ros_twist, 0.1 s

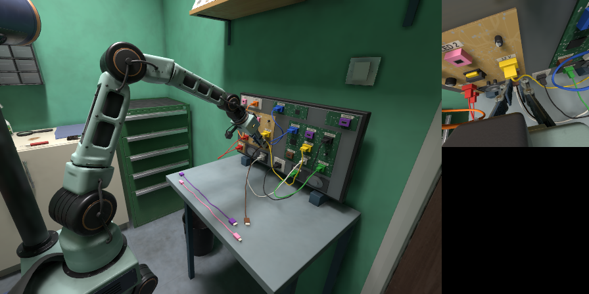R 711 -33 173, 70 -10 -71, -15 -99 -1, 17. Base. Camera -14 -516 488, 65 67 -37, 72 -69 2

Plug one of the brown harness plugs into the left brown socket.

twist: {linear: {x: 0.000, y: 0.000, z: 0.000}, angular: {x: 0.00, y: 0.00, z: 0.00}}
gripper: {position: 0.000}
cmd_vel: {linear: {x: 0.000, y: 0.000}, angular: {z: 0.00}}
